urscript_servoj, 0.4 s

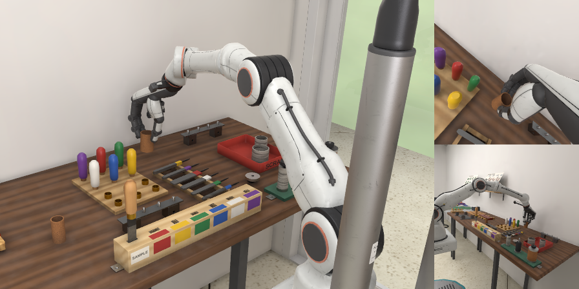R joints 14 48 56 10 49 -48, 873 -129 896, 3 1 -100, 99 15 3, 34, tips 21 37 177, 34 93 178, 9 92 178, -14 58 85, -30 58 76. Torso joints 419. Base. Camera -352 689 1512, 68 -62 -40, -66 -75 4
servoj([0.2516, 0.8384, 0.9796, 0.1684, 0.8473, -0.8374])
rq_move(192)
set_thumb([0.021, 0.037, 0.177])
set_index([0.034, 0.093, 0.178])
set_middle([0.009, 0.092, 0.178])
set_ring([-0.014, 0.058, 0.085])
set_little([-0.030, 0.058, 0.076])
set_torso([0.419])
set_base([0.000, 0.000, 0.0000])

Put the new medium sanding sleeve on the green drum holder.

servoj([0.2943, 0.7213, 0.9785, 0.1154, 0.9978, -0.8852])
rq_move(220)
set_thumb([0.022, 0.047, 0.174])
set_index([0.033, 0.088, 0.177])
set_middle([0.009, 0.087, 0.176])
set_ring([-0.014, 0.060, 0.080])
set_little([-0.030, 0.059, 0.072])
set_base([0.000, 0.000, 0.0003])
